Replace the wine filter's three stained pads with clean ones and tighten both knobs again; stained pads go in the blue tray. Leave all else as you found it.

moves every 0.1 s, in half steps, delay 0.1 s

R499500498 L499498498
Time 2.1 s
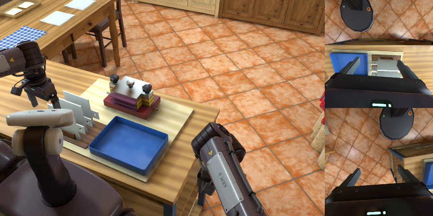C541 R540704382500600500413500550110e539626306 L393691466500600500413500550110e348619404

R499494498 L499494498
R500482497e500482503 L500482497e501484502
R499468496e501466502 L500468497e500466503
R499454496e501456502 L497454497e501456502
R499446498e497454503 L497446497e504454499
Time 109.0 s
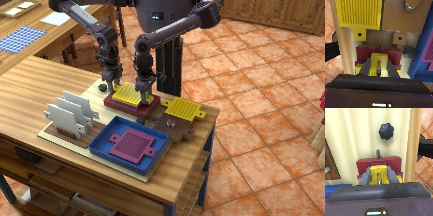C541 R438740560500600500545500589044e384641599 L479740540500600500455500411044e545641554

R506438498 L501438504
R506440498 L503440503
R506444498e502474506 L503444503e501466507
R506458498e503474503 L503458503
R506472498500500500514e507478499 L501472504
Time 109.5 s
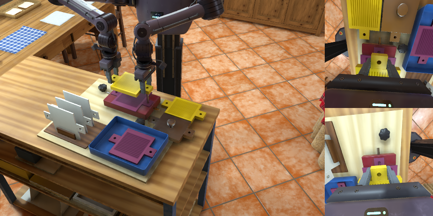C541 R438725560500600500545500589044e383634603 L479725540500600500455500411044e548631556

R504486499 L501486504
hold
R503496500
hold
hold
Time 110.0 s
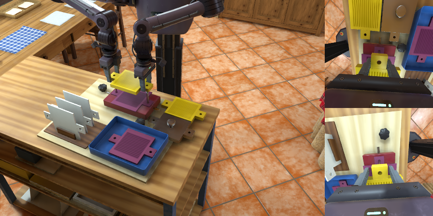C541 R438723560500600500545500589058e384632604 L479723540501600500454500411044e547630556

hold
hold
L513496497
L528496487
L554498477
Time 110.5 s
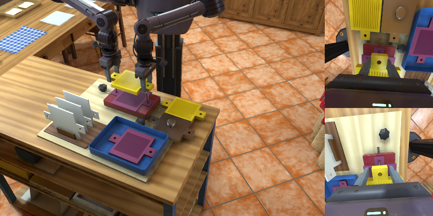C541 R438723560500600500545500589058e384632604 L481723538501600500454500411044e550630556

R504500502 L576496470
R504510502 L592496465
R504522502 L601496466e576492506
R504542502 L603498466e577492510
R505560503 L605496467e575496514
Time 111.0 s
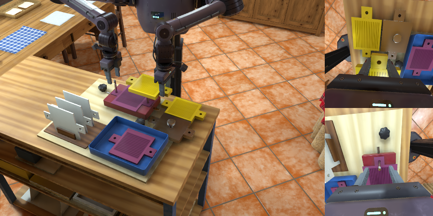C541 R439729560500600500545500589058e384634602 L506723529500600500454500411044e570628557

R507568502 L605496467501498502500e573500518
R506564501 L605498467e567500520
R504550502 L602498467
R503536503 L594496471
R503522503 L571496479
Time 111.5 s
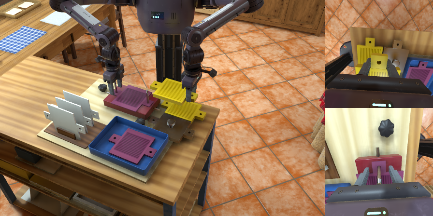C541 R440744560500600501545499589058e386641597 L534723519500600501455501411044e589628563

R500512503 L544496488
Re500512497 L520498497
hold
hold
R500500503498500501475
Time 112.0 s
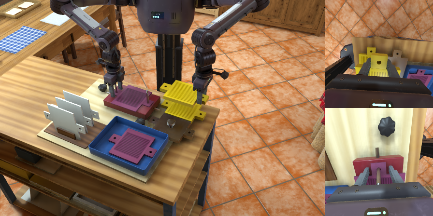C541 R440746560500600500545500589058e386643596 L540723517500600500455500411044e592628564

L500496503
R503498503500500500500
hold
hold
hold
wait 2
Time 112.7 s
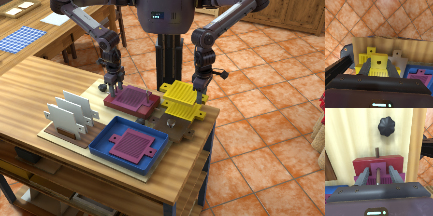C541 R440746560500600500545500589058e386643596 L540723517500600500455500411044e592628564

hold
hold
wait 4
R497500503 L500498503
hold
hold
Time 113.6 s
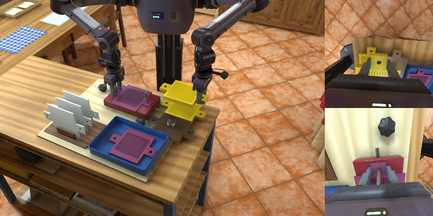C541 R440746560500600500545500589043e386643597 L540723517500600500455500411044e592628564

hold
R501494502
R501486502499500498500
R503468500 L500496503
R503452500499500498500
R504442502
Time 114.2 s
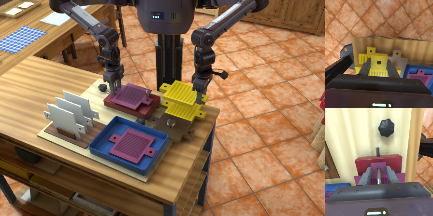C541 R440740559501600499545500589043e385640599 L540723517500600500455500411044e592628564

R503438503499502498500
R500436503
R501442502500500497500e498474514
R501458502
R501472502
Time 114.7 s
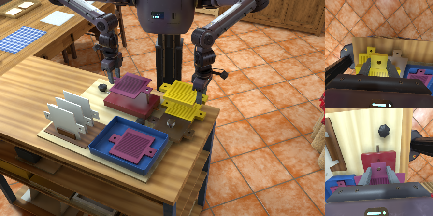C541 R440725560502600499546500589043e383635604 L540723517500600500455500411044e592629564

R500486503
hold
hold
R501500492
R500500477
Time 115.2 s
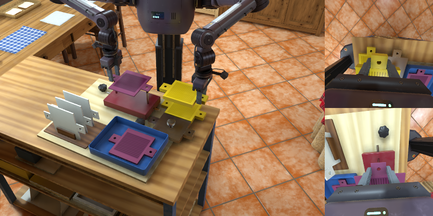C541 R440723559502600499546500589043e383634604 L540723517500600500455500411044e592628564

R496498457498500501500
R493500437
R491502418
R489502406500500503500e546492442
R491502402e557492437
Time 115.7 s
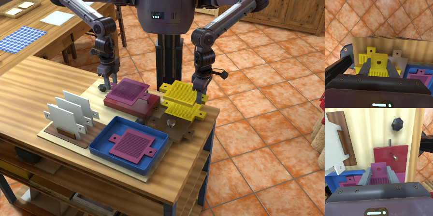C541 R438724539501600500546500589043e391633593 L540723517500600500455500411044e592628564

R498504402e561498438
R505508404498500501500
R509514406
R516518405498498501500
R522522406
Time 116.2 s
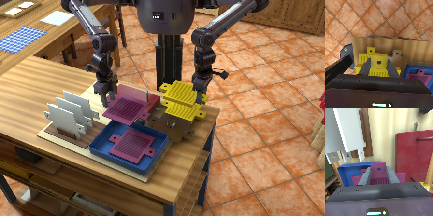C541 R439727515500600500545500589043e405634580 L540723517500600500455500411044e592628564

R524526412
R520532420
R515542439
R510554461
R503566482
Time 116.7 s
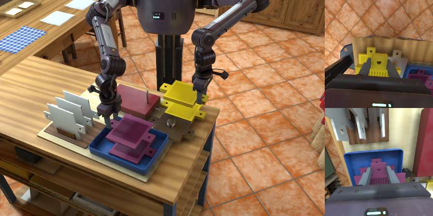C541 R444739492499600500545500589043e436649565 L540723517500600500455500411044e592628564

R500570497e547564495
R498560504e532552502
R498542507
R499524508
R498512510499500498515
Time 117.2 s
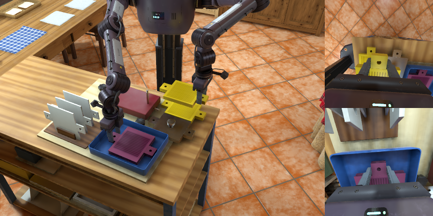C541 R445753490499600500545500589043e444661565 L540723517500600500455500411044e592628564

hold
hold
hold
hold
hold
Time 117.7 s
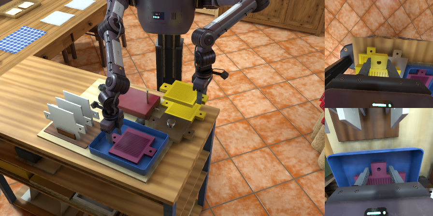C541 R445754490500600500545500589058e443661565 L540723517500600500455500411044e592628564

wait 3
R499482508
R499462508
R498436514
R498416522
R497412541
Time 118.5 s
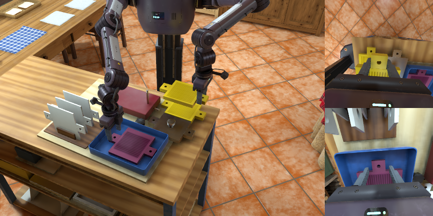C541 R445744491500600499545501590058e435650565 L540723517500600500455500411044e592628564

R500420561
R503430577503500500500e425440532
R503438590e426450539
R497448595498502501500e425452547
R484458595493502503500e427452556
